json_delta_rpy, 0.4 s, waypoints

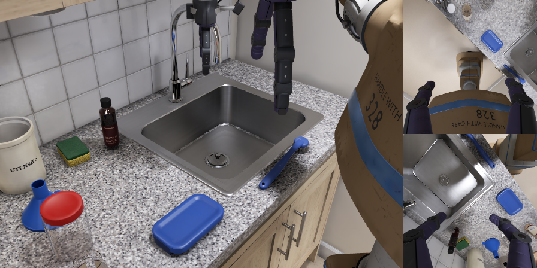R 335 -425 476, 0 0 -100, 0 100 0, 80, tips 0 -52 146, 0 44 147. L 284 -14 637, 0 0 -100, 0 -100 0, 126, tips 0 75 146, 0 -74 147. Camera 390 399 832, -5 -82 -57, -100 5 1

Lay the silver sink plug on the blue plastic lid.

{"right": {"position": {"x": -0.8, "y": -2.3, "z": 0.3}, "rotation": {"roll": 0.0, "pitch": -0.1, "yaw": 0.0}, "grip": 0.40, "thumb": {"thumb_x": 0.0, "thumb_y": 13.1, "thumb_z": 0.0}, "index": {"index_x": 0.0, "index_y": -19.0, "index_z": 0.1}}, "left": {"position": {"x": -0.2, "y": 0.0, "z": 0.0}, "rotation": {"roll": -0.1, "pitch": -0.1, "yaw": 0.0}}}
